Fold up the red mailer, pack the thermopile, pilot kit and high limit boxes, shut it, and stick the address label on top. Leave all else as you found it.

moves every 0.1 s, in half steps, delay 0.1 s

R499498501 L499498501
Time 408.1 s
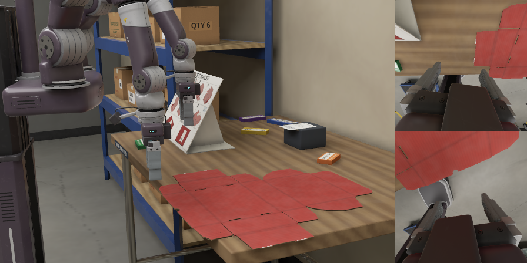C513 R469597552499600500515500401094e449475567 L488586650500600500516500401094e449473667

R504496513500494497500 L511496506502496496500
R513494529503486494500 L533494513503488492500
R525494548505474490500 L561490522506478486500
R537492570506464486500 L585486531509470481500
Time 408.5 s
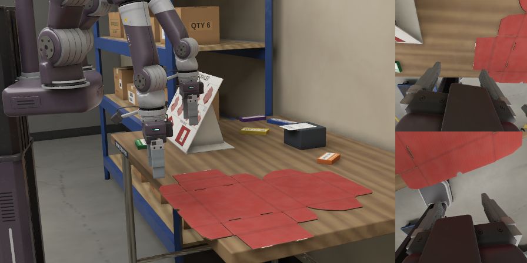C513 R471597556502600502522501403094e450474569 L493585652504600502522501403094e450474667

R542490581508458485500 L596484534512468478500
R543488585509456483500 L602480534514466477500
R542488584509456483500 L602480534512464475500
R540490580509460483500 L600480535512464475500
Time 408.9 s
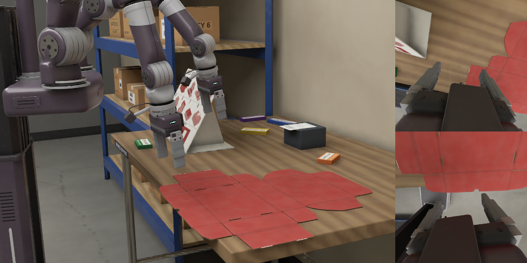C513 R481595575512599510554502416094e448475581 L517581660518597515549504413094e456481669

R533492565508466485500 L598482535512466475500
R523492549506474489500 L596482534512468475500
R513494529505486493500 L578484529511474479500
R504496513 L556488522508480485500
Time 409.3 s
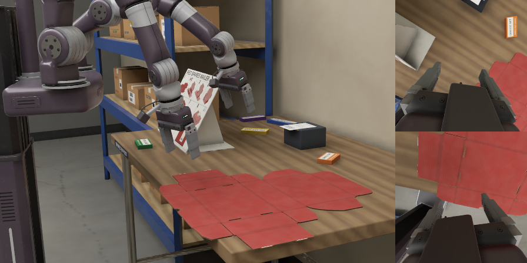C513 R487594585517597516569500428094e446477586 L535578666527592527567502426094e461489669

L531492513505488490500
L511496506
hold
hold
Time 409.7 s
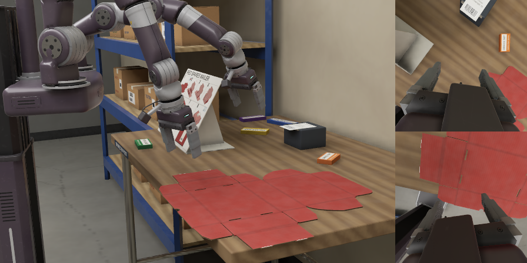C513 R487594586518597517569500428094e445477586 L541577669529590532572501431094e464496668

hold
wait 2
R497496503 L496496501
hold
L497496503
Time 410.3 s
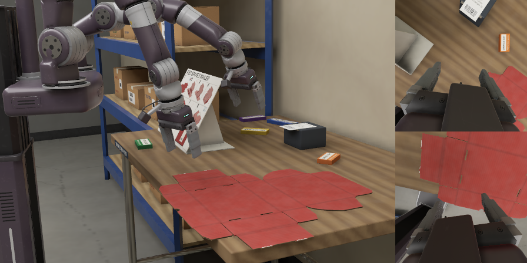C513 R487594586518597517569500428094e445477586 L541577669530590532572500431094e464495668

L497498503
hold
R499500501 L497500503
R497510500e503510500 L497510503e500510500
R496522501e503524500 L499524501e500526500
R499530501e501532501 L499530501e500534500
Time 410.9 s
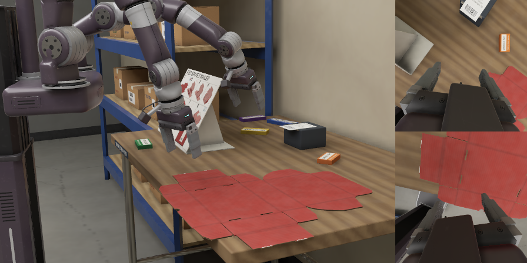C513 R487596586518597517569500428094e445480586 L541579669530590532572500431094e464498669

R499524501e501528501 L499524501e499528501
R499510501e501514501 L499510501e499514501
Le499506501
hold
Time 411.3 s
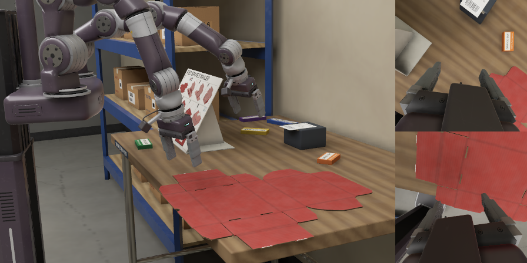C513 R487600586518597517569500428094e445483586 L541583669530590532572500431094e464501669

hold
hold
hold
B501495501
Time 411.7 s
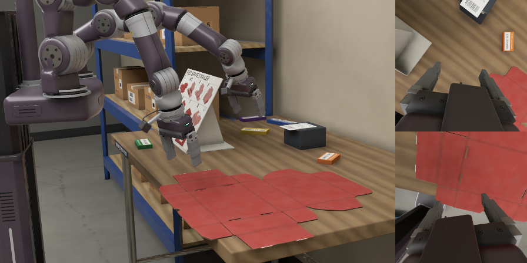C513 R487600586518597517569500428094e445483586 L541583669530590532572500431094e464501669

B502487504
R499500499 B504478507
B506469509
B507460511
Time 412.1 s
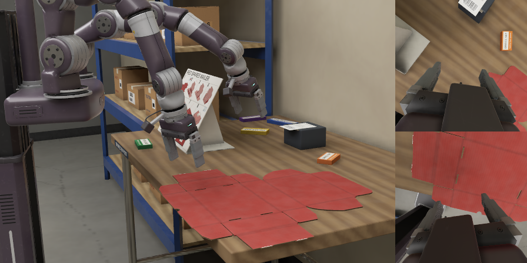C513 R490600582518597517570500429094e447483582 L543583665530590532573500432094e466501665

B509453513
L497498497 B510447515
B511442516
B512438518
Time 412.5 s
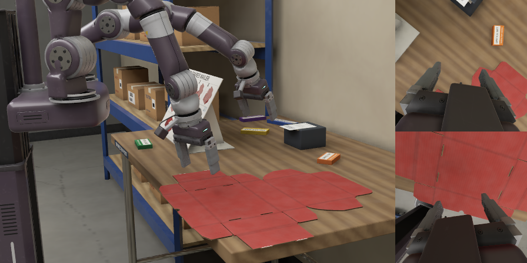C513 R499600566517597518573500432094e456483566 L549583651528590533576500435094e472501649

B512435518
B512434519
B513434519
B513435518
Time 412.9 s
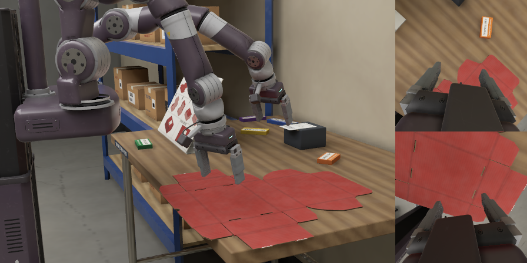C513 R514600545516597519577500436094e470483543 L558583633526590535579500439094e481501627

B512437518
B511440517
B510446515
B508453513
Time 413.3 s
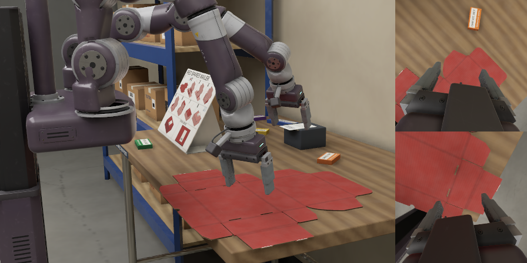C513 R528600526515597520580500440094e485483522 L568583616524590536582501443094e491501606

B507459512
B506468509
B505477507
B503485504
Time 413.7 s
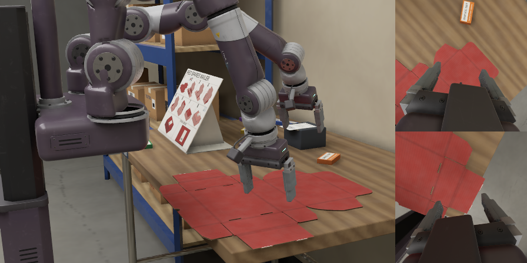C513 R537600515514597520582500443094e495483509 L574583607523590537584501446094e498501593

hold
hold
hold
hold
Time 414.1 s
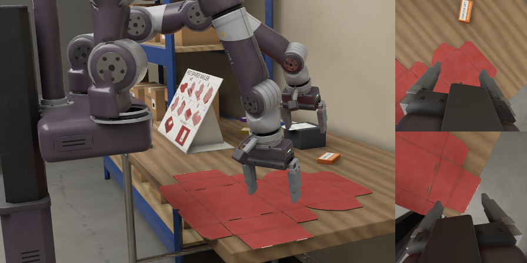C513 R538600514514597520582500443094e497483506 L575583606523590537584500446094e500501590

hold
hold
hold
hold
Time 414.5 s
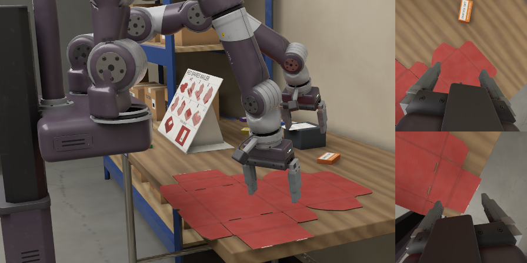C513 R539600514514597520582500443094e498483506 L575583606523590537584500446094e500501590

R497498506500498500500 L493498501500502500500
R499504520497488500500 L482504498500514503500
R500510538493476501500 L466510493501528507500
R500514562490462501500 L445518488501542510500
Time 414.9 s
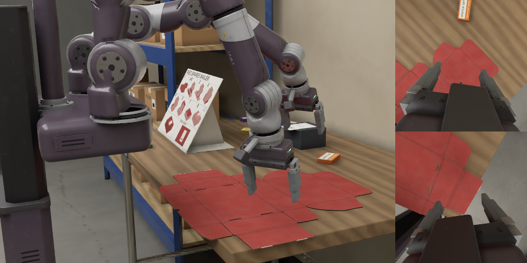C513 R539602518512598519587499451094e500484509 L572584605525590535578503438094e498498590

R499518579487450501500 L431522484502554514500
R499522588484444501500 L424524483502560514500
R499522591484442501500 L423526481502562514500
R502522591487442501500 L423526481504562516500
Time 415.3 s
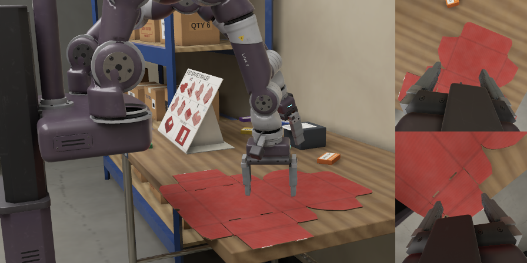C513 R539606533505599512599497483094e505486518 L559589601529592527550509414094e493490591

R500522589487444501500 L422526480504562516500
R501526586487446501500 L420528481502562517500
R501532578489450502500 L420528481502562517500
R501544551493466501500 L420528481504560516500
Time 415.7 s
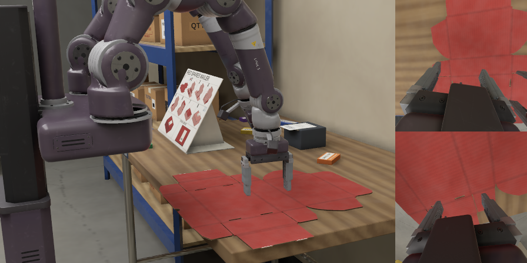C513 R540613553500600501596500528094e510494538 L541596596528595515498516401094e488483591

R498550524497482500500 L420526481504560516500
R498546507 L419526480502562517500
R499536501 L419528480502562517500
R499520499 L420528481502562514500
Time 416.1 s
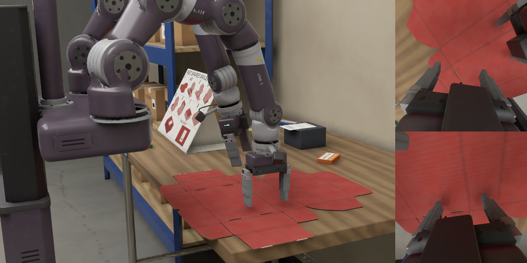C513 R540622557499600499593501536094e512502542 L527601592522597507458516410094e486482591

L419528482502562514500
L416528482502560514500
L416528482504560516500
L417528484504562516500
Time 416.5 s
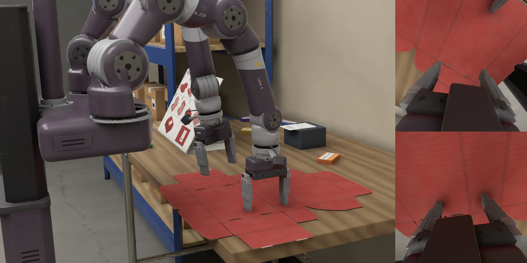C513 R540623556500600500593500536094e513504542 L508608588512599501418510444094e483484590

L421532485502558514500
L444544489501540510500
L465554494501524504500
L483550499500510500500
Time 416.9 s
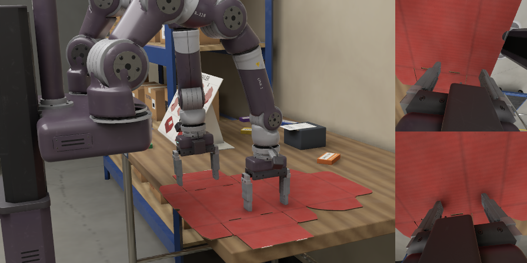C513 R540623556500600500593500536094e513504542 L496616585505600500404504471094e482489588

L493538501
L497520500500500497500
hold
hold
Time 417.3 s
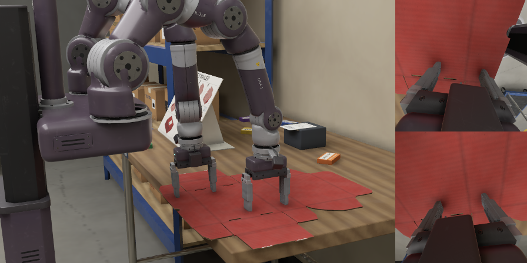C513 R540623556500600500593500536094e513504542 L495623585505600500403505475094e479498588

L500500500
R499500501
R499508501
R499514499
R499518499
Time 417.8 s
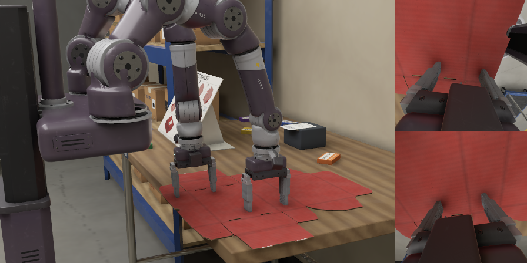C513 R540624557500600500593500536094e513504542 L495623585505600500403505475094e479498588

hold
R499514499
R499510501
R505508512
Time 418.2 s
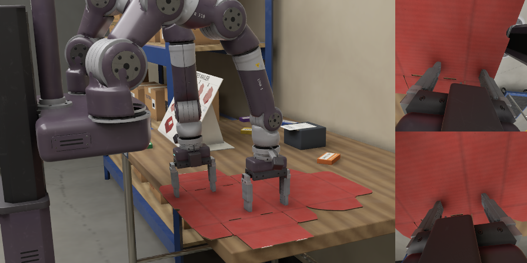C513 R540624557500600500593500536094e513505542 L495623585506600500403505474094e479498588

R512506527
R518506540
R499500501 L500500503500500500500
R499500501500500500500
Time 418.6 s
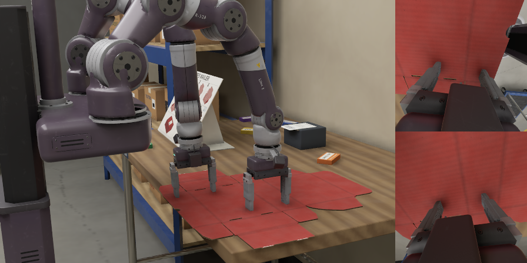C513 R541624558500600499593501536093e514505543 L495623585505600500403505474094e479498588

hold
hold
hold
R497502500 L500492500
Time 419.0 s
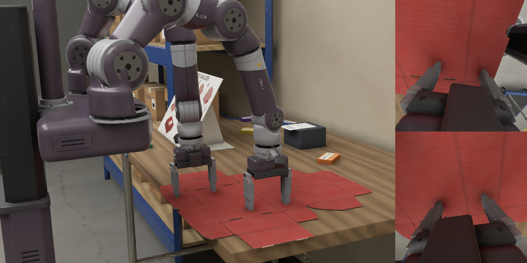C513 R541624558500600499593500536093e513505543 L495623586505600500403505474094e480498588

R497504500 L500484500
R497506500
hold
hold
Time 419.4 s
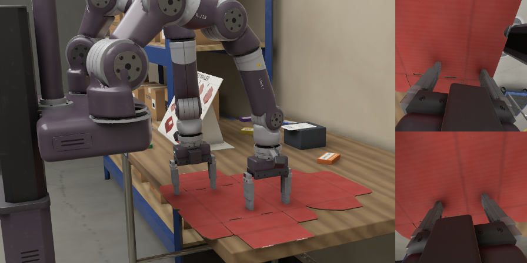C513 R541624558500600499593500536093e514505543 L495621586505600500403505475094e479496588

hold
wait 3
L501498499
hold
hold
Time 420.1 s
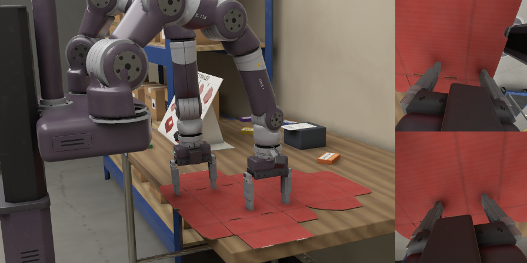C513 R541624558500600499593500536093e514505543 L495621585505600500403505475094e480496588

hold
R505506514
R512506527
R518506538
R517506539
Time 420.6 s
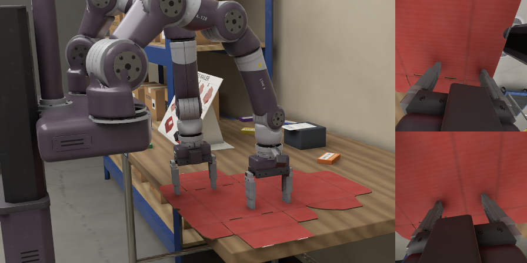C513 R543624561500600499593501536093e514506544 L495621585505600500403505475094e480496588

R518506540 L499500501
R500500500
R501500501 L500498500
hold
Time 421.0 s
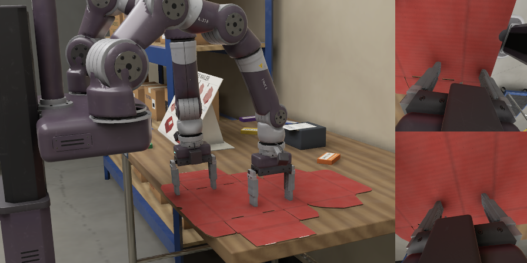C513 R545624565500600499593500536093e514507546 L495621585505600500403505475094e480496588

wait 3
R499500501
R500502503
R501502507
R502502509
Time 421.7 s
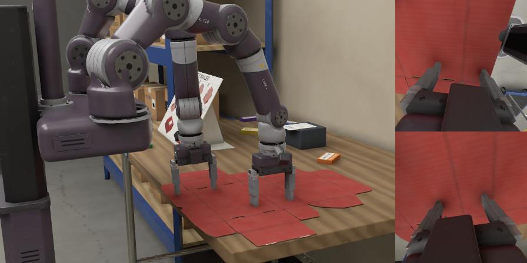C513 R545624565500600499593500536093e514508547 L495621585505600500403505475094e480496588

R504502510
R504502510
R502502511
R497500497
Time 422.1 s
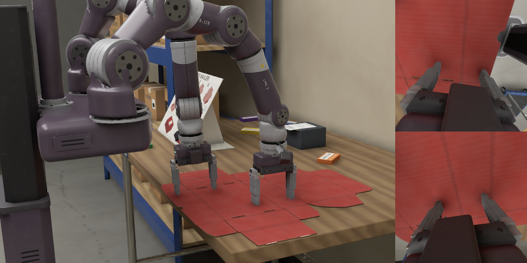C513 R546624567500600499593500536093e514508547 L495621585505600500403505475094e480496588

hold
hold
hold
hold
hold
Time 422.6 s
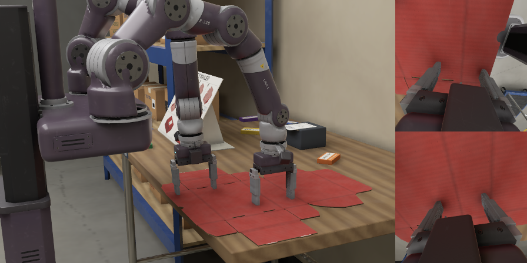C513 R546624567500600499593500536094e514508547 L495621585505600500403505475094e480496588

R496492498
R497484500
R500484500
hold
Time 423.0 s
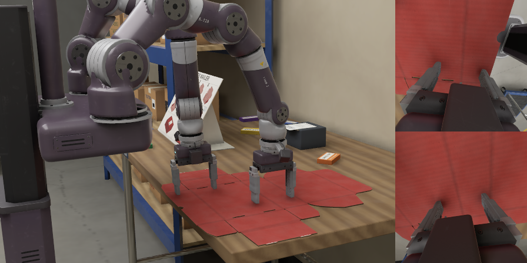C513 R546622567500600499593500536094e514507547 L495621585505600500403505475094e480496588

hold
R497498500
B499499500
B493493503
B484484506
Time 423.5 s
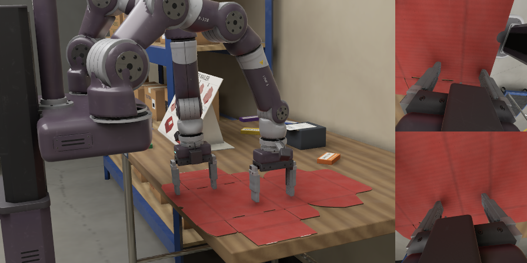C513 R546622567500600499593501536094e514506547 L495621585505600500403505475094e480496587

B477476509
B477476509
B484484506
hold
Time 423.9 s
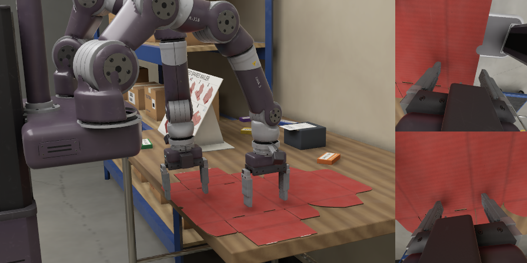C513 R539621556500600500592500538094e508506536 L488620573506600501404506472094e473496576

hold
hold
hold
hold
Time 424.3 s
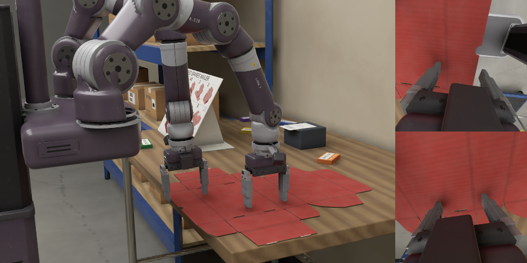C513 R540622558500600499592501538094e508506536 L489621575505600499404505472094e473496576

hold
hold
hold
hold
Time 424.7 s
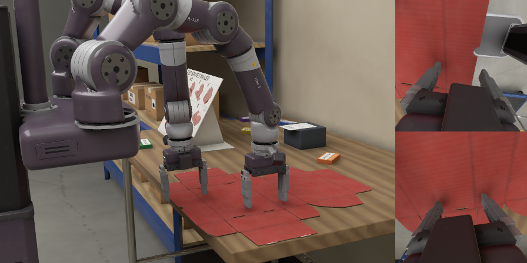C513 R540622557500600499592501538094e508506536 L489621574505600500404505472094e473496576

hold
R505500509501502499500 L500506492
R513504518 L503512486499502499500
R511506515 L503514492
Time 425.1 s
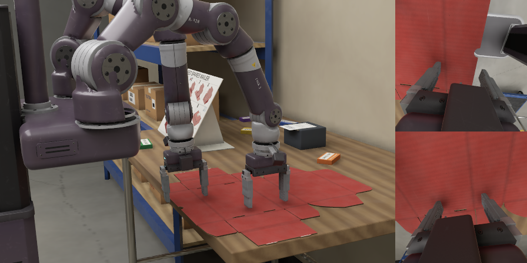C513 R541622559500600500593500538094e508507537 L489622573506600500404505472094e473496576

R505504506 L501512499
L500508500
R497500500
hold
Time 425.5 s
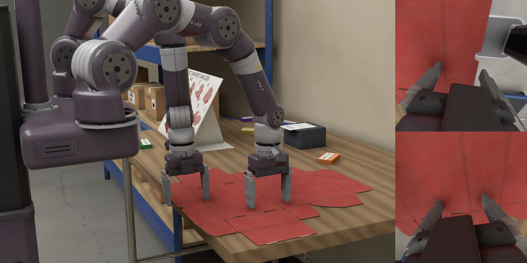C513 R542623560500600500593500538094e509509537 L490624573506600500404506473094e473499575

hold
R500498500
hold
hold
R500498497
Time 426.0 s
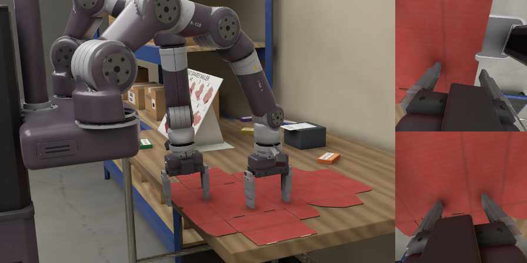C513 R542623560500600500593500538094e509509538 L490624573506600500404506473094e473499575

hold
hold
R497498500500502500500
hold
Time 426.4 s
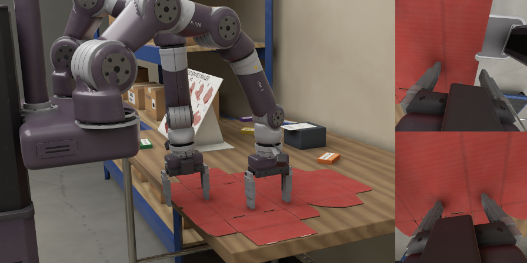C513 R542623560500600500593500537094e509509537 L490624573506600500404506473094e473499575

R500502500
R500512500
R499518499
R497520500
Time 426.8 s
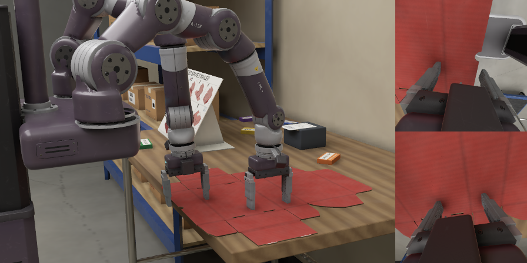C513 R542624560500600500593500537094e509510537 L490624573506600500404506473094e473499575

R497526500
R499528499
hold
hold
R499530499 L507500505
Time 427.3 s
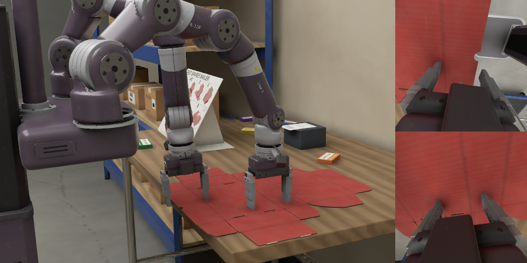C513 R542624560500600500593500537094e510511538 L490624572507600499404506473094e473499575

L511500506
L514502506
L515502505
L513502505
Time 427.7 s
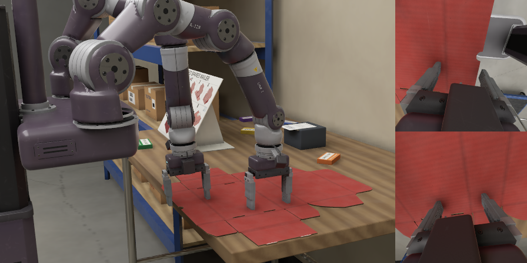C513 R542624560500600500593500537094e510511538 L491624573506600499404506473094e476499576

L508500503
hold
hold
hold
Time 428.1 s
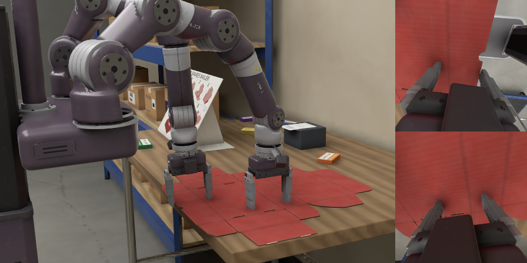C513 R542624560500600500593500537094e510511538 L492624573506600499404506473094e476499576

hold
L508502503
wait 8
Le489502502
Le473506506
L508500503e457510507
L510494505e453506511
L514486506
